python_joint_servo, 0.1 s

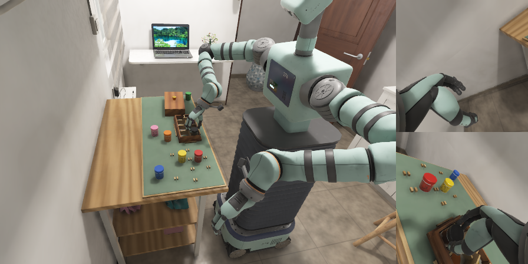R joints 70 57 -87 127 48 -75 104, 417 -105 69, 0 1 -100, 94 34 0, 36, tips 13 14 105, 20 63 105, 6 62 105. L joints 46 102 -60 121 65 -60 99, 442 438 146, 0 -1 -100, -90 -43 0, 50, tips 12 -8 104, 20 -70 105, 5 -70 105. Torso joints 251. Base. Camera 617 729 695, -20 -77 -60, -98 21 6
right.servo_j([1.215, 0.987, -1.517, 2.213, 0.842, -1.318, 1.819])
right.gripper.move(0.036)
right.move_thumb(0.013, 0.014, 0.105)
right.move_index(0.020, 0.063, 0.105)
right.move_middle(0.006, 0.062, 0.105)
left.servo_j([0.810, 1.773, -1.055, 2.114, 1.132, -1.055, 1.721])
left.gripper.move(0.050)
left.move_thumb(0.012, -0.008, 0.104)
left.move_index(0.020, -0.070, 0.105)
left.move_middle(0.005, -0.070, 0.105)
torso.move(0.251)
base.move(0.000, 0.000, 0.000)

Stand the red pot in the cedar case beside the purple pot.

right.servo_j([1.241, 0.991, -1.505, 2.229, 0.884, -1.339, 1.823])
right.gripper.move(0.049)
right.move_thumb(0.013, 0.008, 0.105)
right.move_index(0.020, 0.071, 0.105)
right.move_middle(0.006, 0.070, 0.105)
left.gripper.move(0.051)
left.move_index(0.020, -0.071, 0.105)
left.move_middle(0.005, -0.071, 0.105)
